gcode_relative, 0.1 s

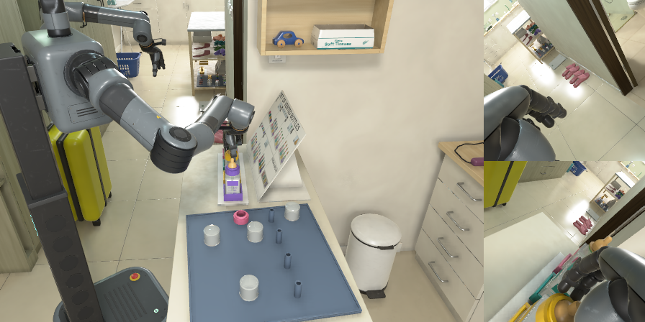R 481 -226 979, 0 -1 -100, 39 92 -1, 56, tips 17 10 124, 27 83 124, 6 83 124, -13 40 66. L 518 424 1118, 0 0 -100, -64 -77 0, 96, tips 17 13 122, 29 -106 123, 6 -107 125, -18 -107 121. Camera -177 -1183 1627, 51 69 -51, 81 -59 0

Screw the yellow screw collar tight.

T1 G91 G1 X0.0 Y0.0 Z0.0 A0.0 B0.1 C10.5 S56.2
